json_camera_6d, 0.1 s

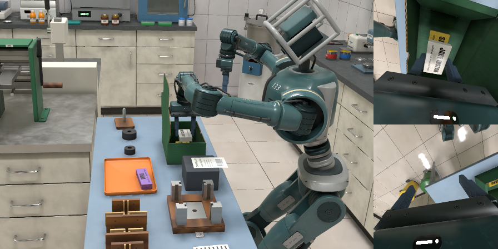R 166 -170 2090, -4 93 37, -13 37 -92, 110. L -8 31 1859, -3 93 37, -99 2 -13, 49. Base. Camera 1656, 4 -93 -37
{"right": {"position": [0.166, -0.170, 2.090], "rotation": [0.991, 0.084, -0.102, -0.126, 0.367, -0.922], "gripper": 0.110}, "left": {"position": [-0.008, 0.031, 1.859], "rotation": [0.127, 0.367, -0.922, -0.991, 0.017, -0.130], "gripper": 0.049}, "base": [0.000, 0.000, 0.000]}

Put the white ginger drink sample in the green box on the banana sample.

{"right": {"position": [0.166, -0.170, 2.090], "rotation": [0.991, 0.084, -0.102, -0.126, 0.367, -0.922], "gripper": 0.110}, "left": {"position": [-0.009, 0.053, 1.868], "rotation": [0.128, 0.368, -0.921, -0.991, 0.016, -0.131], "gripper": 0.044}, "base": [0.000, 0.000, 0.000]}
